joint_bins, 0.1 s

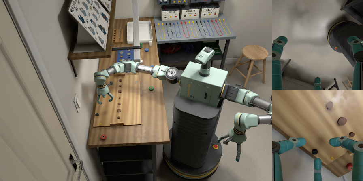R joints 64 88 -48 83 -144 135 78, 347 -636 114, 0 0 -100, 70 72 0, 59, tips 0 -37 139, 32 19 139, -33 19 139. L joints 128 58 -106 113 -106 120 -77, 403 303 214, 0 0 -100, 0 -100 0, 142, tips 0 82 147, 71 -41 147, -71 -41 147. Torso joints 268. Base. Camera 1291 245 1451, -60 -38 -71, -48 88 -6

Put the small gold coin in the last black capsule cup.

129 125 128 126 125 129 125 99 128 130 126 125 126 126 131 126 125 128 128 128 128 128 128 128 255 128 128 128 128 128 128 128 128 128 128 128 128 128
